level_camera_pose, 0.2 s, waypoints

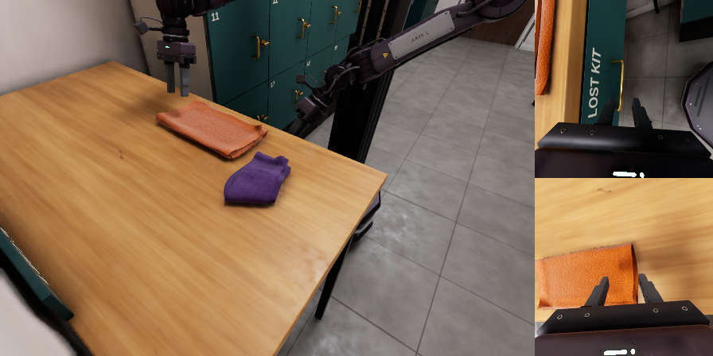R -242 350 731, -8 95 -31, -75 14 64, 54. L 83 486 717, -56 81 -18, 52 51 68, 30. Base. Camera 1227, 1 68 73, 100 -2 0
R440587433492595469425514564054 L521622429444581482552551568030 B500500500

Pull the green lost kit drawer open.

R438587432493595468422514561054 L520622428443580481551553568030
